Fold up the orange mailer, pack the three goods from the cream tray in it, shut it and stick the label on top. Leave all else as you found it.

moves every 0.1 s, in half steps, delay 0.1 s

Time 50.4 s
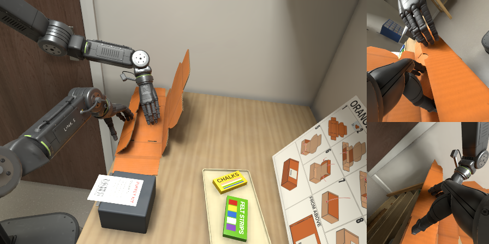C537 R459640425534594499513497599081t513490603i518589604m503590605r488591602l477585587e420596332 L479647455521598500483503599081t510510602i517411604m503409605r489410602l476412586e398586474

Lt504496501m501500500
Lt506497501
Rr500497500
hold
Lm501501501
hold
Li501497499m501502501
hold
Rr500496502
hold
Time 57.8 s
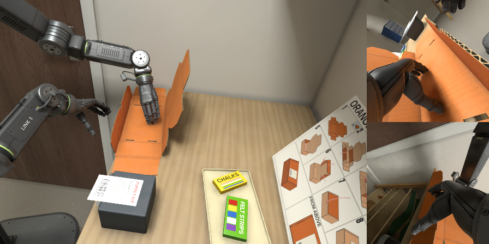C537 R440636426559581497513495599081t513490603i518589604m503590605r489590602l477587587e403604331 L479647455521598499484505599081t510511602i517414605m504410606r489410602l476412586e399586473

Lt506496501
Lt503496501
Lt506496501
hold
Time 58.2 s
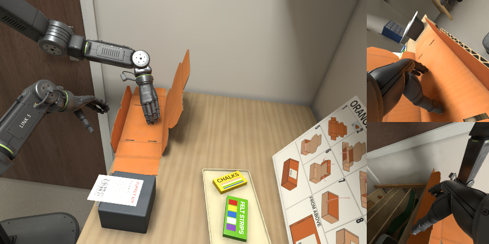C537 R440635426559580497513495599081t513490603i518589604m503590605r489590602l477587587e403604331 L479647455521598499484505599081t510511601i518414605m504410606r489410602l476412586e398586473

hold
R503502503 Lt503496502
Lt506496502
Lt505496502
Lt506496501
hold
Lt504496501
Lt506496501
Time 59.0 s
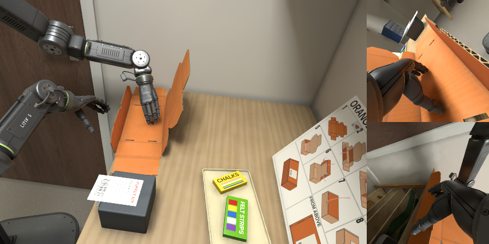C537 R440635427559580497512495599081t513490603i518589604m503590605r489590602l477587587e403604331 L479647455521598499484505599081t510511601i518415605m504410606r489410602l476412586e398586473

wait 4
Lt505496502
Lt506496502
hold
Lt505496501
hold
Lt506496501
Lt505496501
Lt506496501
hold
Lt504496502
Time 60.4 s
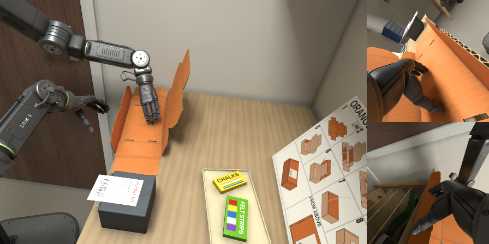C537 R440635427559580497512495599081t513490603i518589604m503590605r489590602l477587587e403604331 L479647455521598499484505599081t510511601i518415605m504410606r489410602l476412586e399586473

Lt506496502
R506486495500496503500 L496506501
R524450482497486513500 L496486501t505496501
R545422473496480524500 L495462507499496498500
R571420472495480535500 L493434514495488497500t501496501
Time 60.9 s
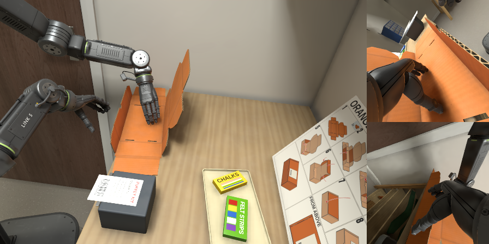C537 R442632426557582498509496599081t513490603i518589604m503590605r489590602l477587586e409602329 L479646455521598499484504599081t513509602i518420607m504410606r489410602l476412586e397587475

R590438480496486542500 L491412523491476492500t499501501i500495499
R606460490499492548500 L486400533488466489500t499503501i499489498
R618480495500496547500 L485406538484460487500t499503500i499488497
R625502500502498543500 L486426540484456490500t501502500
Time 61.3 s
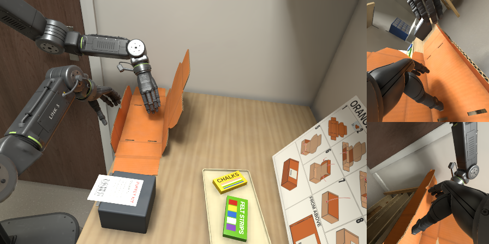C537 R455623423537593500502500600081t513490603i518589604m503590605r489590602l477587586e424593329 L478633459525597498471509595081t513509604i518416606m504410606r489410602l476412586e388588482

R626526501502500537500 L491450539484454493500t499501500
R618550501502502530500 L494472536486452496500
R595572499502502522500 L495486535487450497500
R561600498 L495492535487450500500
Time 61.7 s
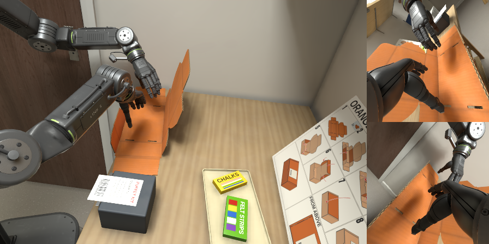C537 R474628423517598500501500600081t513490603i518589604m503590605r489590602l477587586e433586337 L477625465529596497449518584081t513511603i518411604m504410606r489410602l476412586e380589485

R529610497 L495494535487450500500
R507592496 L495494535487450500500
R497564497 L495496535489450499500
R496540495 L497496534490450501500
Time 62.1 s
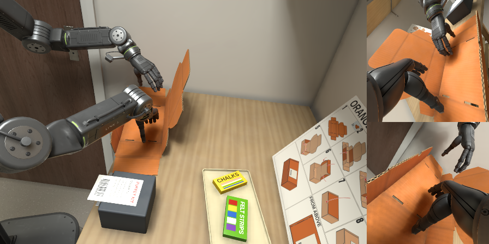C537 R480643423513599501502499600081t513490603i518589604m503590605r489590602l477587586e431587342 L477624471529596498428523565081t512510603i518411604m504410606r489410602l476412586e374592485

R495528497 L497496534490452501500
R491518495500506500500 L497496534488452502500
R486510493500510500500 L497496534487452500500
R482510491498514501500 L498496535487450500500
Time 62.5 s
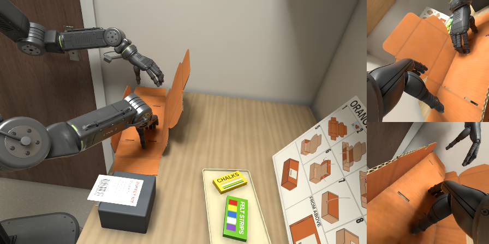C537 R480647423514599501503498600081t512490603i518589604m503590605r489590602l477587586e430588342 L476624477529596500413526542081t512510603i518411604m504410606r489410602l476412586e370594484

R478508490497516500500 L498496535489450499500e489526465
R477508488497516500500t503499500m502498501 L497496534490450501500
R475508489497516500500 L497494534490450501500
R478508490498514501500t504500500m503496501 L496496532490450501500
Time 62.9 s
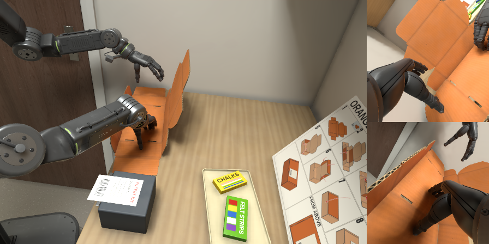C537 R477647422515599500512498599081t510489603i517590604m502593604r489590602l477587586e427591339 L476624483529596501405528516081t512510603i518411604m504410606r489410602l476412586e369598478

Rt505500501i500498501m502495502 L505506535490456501500
R489512493m502494502 L525534536493468501500
Rm502493502 L539554535496480501500
R493514495t505501501i501498501 L533546524
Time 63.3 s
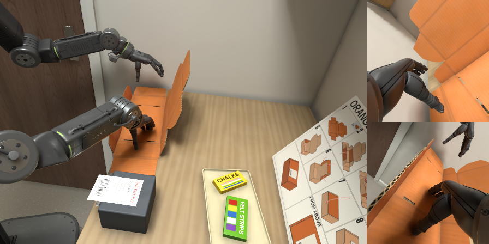C537 R476647422515599500517498599081t511489603i517590604m503593605r489590602l477587586e426592338 L478626489528596502404528492081t512510603i518411604m504410606r489410602l476412586e372599473

Rm502492502
Rt506501501i501498501m502492502
Rm502491502
hold
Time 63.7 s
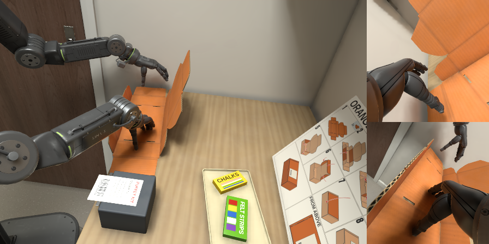C537 R476647422515599500517497599081t511489603i518589604m503593605r489590602l477587586e426592338 L481630491528596502404528490081t512510603i518411604m504410606r489410602l476412586e374599473

Rt507502501m502490502
Rm502489502
L500500497
Rm502488502
Rt507503501 L502498499
Rm502487502 L502498499
Rt508504501
R494514492497502503500m502487502
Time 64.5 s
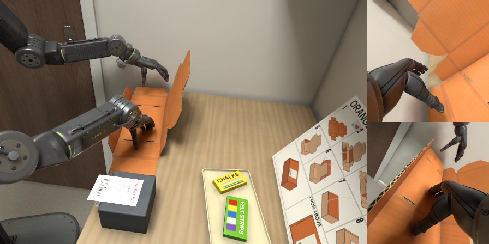C537 R476647422515599500516498599081t512488603i518589604m503592605r489590602l477587586e426592338 L481631491528596503404528490081t512510603i518411604m504410606r489410602l476412586e375599473

Rt508504502m502486502
Rt508505502i500498501 L500498497
L513508500500494500500
Rm501486502 L529520504500486500500
L543530508500480500500
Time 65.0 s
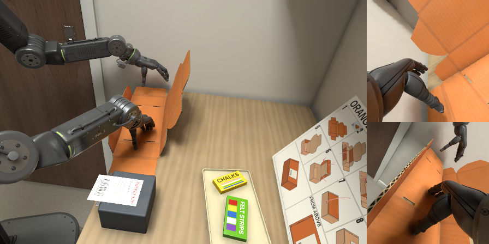C537 R476647422515599500517498599081t513489603i518589604m504591605r489590602l477587586e426592338 L482631492527596503405528488081t512510603i518411604m504410606r489410602l476412586e376599472

Rt507505501 L550536510501478502500
Rm501486502 L542542504503482500500
L532548494
L516540469502494499500
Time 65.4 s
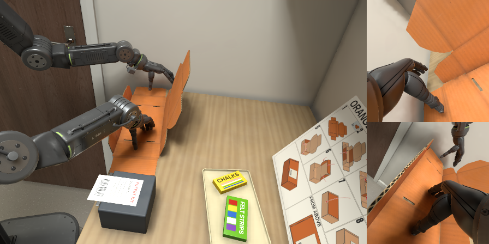C537 R476647422515599500517498599081t513489603i518589604m504590605r489590602l477587586e426592338 L490637493526596506406527478081t512510603i518411604m504410606r489410602l476412586e385598467

Rt507506502i500499500 L502526443e498510473
Rt507507502 L484510440500500500500e481516480
L469504453500500503500e468516490
Rt507508502 L458500472499500506500e465516495
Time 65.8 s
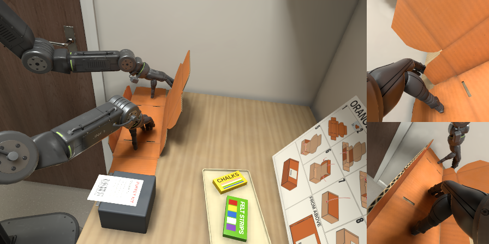C537 R476647422515599500517498599081t513489603i518588604m504590605r489590602l477587586e426592338 L490642486527596507407528477081t512510603i518411604m504410606r489410602l476412586e383600463

Rm501486502 L455502483496500508500
Rt506508502 L453504484498500510500
Rt506507502m501486503 L453502484498502510500i502503501
L450502471497502515500i502504502
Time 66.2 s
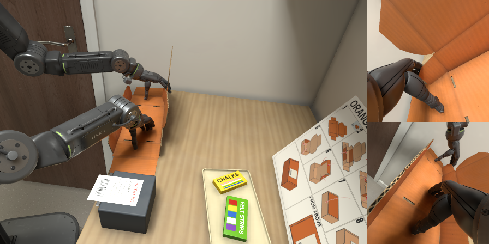C537 R476647422515599500517498599081t513489603i518588604m504590605r489590602l477587586e426592338 L483642484523597506406524476081t512510603i517409603m504410606r489410602l476412586e377602463

Rt506505501 L446502457495502519500
Rt505504500i500501500m501486502 L454502448495500519500e475510489
Rt503502500 L467504444497500518500i501505502e485506497
Rt503502500m500490502 L479506444497502515500e496502498
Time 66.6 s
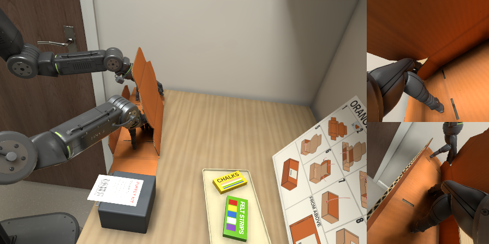C537 R475646422515599501517497599081t517491603i518589604m504584606r489590602l477587586e426592338 L475641478515599503404515475081t512510603i516407603m504410606r489410602l476412586e372604462

Rm500495502 L488508442497502515500i503508503e502502493
Rm500501502 L497508440e508500494
Rt501502500m500507501 L504508439i504510504e510498499
Rt500503500 L508510438i505510504e512498495
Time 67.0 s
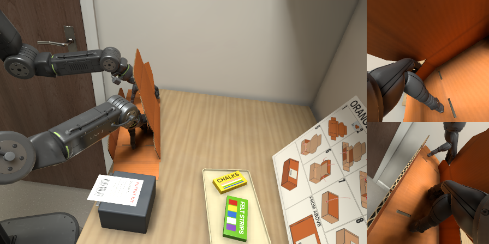C537 R475646421515599500517497598076t518491603i518589604m503570605r489590602l477587586e426592337 L473641471509600501404509474081t512510603i514407602m503410606r489410602l476412586e373604461

R499518498t499503500m501517502 L511510439i507511504e514500488
Rt498503500m501521502 L510510447502506506500i508512505e513502484
Rm501525502 Li509513505
Rt497503500m501528500
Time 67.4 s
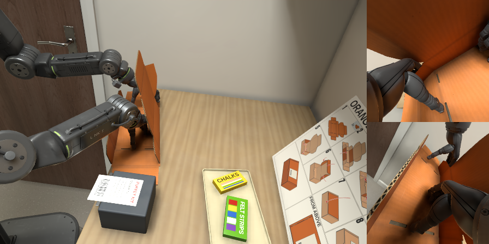C537 R475646421515599499518498598075t516491602i518589604m503568604r489590602l477587586e426592338 L475641465509600501404509473081t512510603i514409603m503410606r489410602l476412586e374604460

Rm501532499 L500510482
Rm501535498 L492500491504506499500i508512504
Rm502533496l499502499 L483486504508506494500
Rm502528494 L475466521510506487500i508513504
